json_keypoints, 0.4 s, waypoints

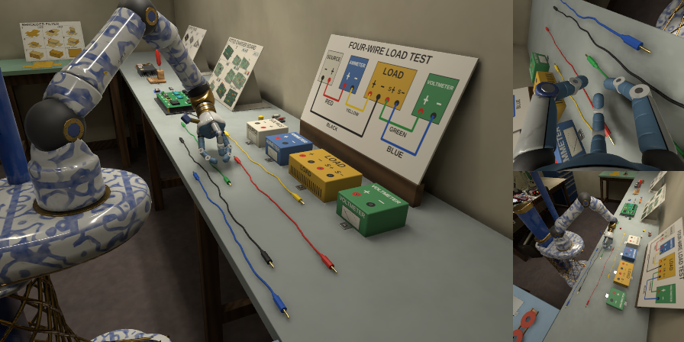R 447 118 42, -2 -80 -60, 1 60 -80, 25, tips 0 -26 147, 15 9 147, -15 9 147. Base. Camera 137 -855 474, 36 83 -43, 92 -40 0
{"arm": {"points": [450.3, 214.6, 114.1, 447.2, 104.9, 60.5, 447.7, 132.0, 24.1], "thumb": [0.0, -26.5, 146.8], "index": [15.3, 9.0, 147.0], "middle": [-15.4, 9.0, 147.1]}, "base": [0.0, 0.0, 0.000]}

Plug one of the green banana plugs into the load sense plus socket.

{"arm": {"points": [450.5, 214.7, 109.4, 447.5, 105.3, 55.2, 448.1, 132.4, 19.2], "thumb": [0.0, -26.3, 146.7], "index": [15.1, 8.8, 147.0], "middle": [-15.1, 8.8, 147.0]}, "base": [-0.2, 0.0, 0.000]}
